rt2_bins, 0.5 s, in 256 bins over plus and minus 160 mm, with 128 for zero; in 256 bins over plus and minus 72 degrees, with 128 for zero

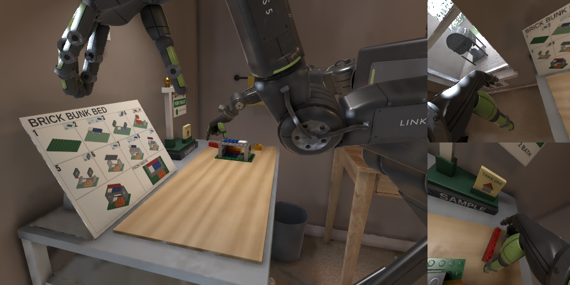R 390 -670 46, 2 1 -100, 72 -69 0, 72, tips 15 -12 123, 15 106 124, 6 44 74, -10 40 66, -21 39 59. L 582 135 337, 0 0 -100, -100 0 0, 96, tips 15 12 123, 21 -106 124, 4 -106 125, -13 -107 122, -28 -104 102. Base. Camera 510 443 348, -9 -96 -27, -100 9 0

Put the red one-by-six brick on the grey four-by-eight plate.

0 127 127 121 128 128 127 64 128 128 128 128 128 128 128 128 128 128 128 128 128 128 128 128 128 128 128 128 128 0 128 128 128 128 128 128 128 128 128 128 128 128 128 128 128 128 128 128
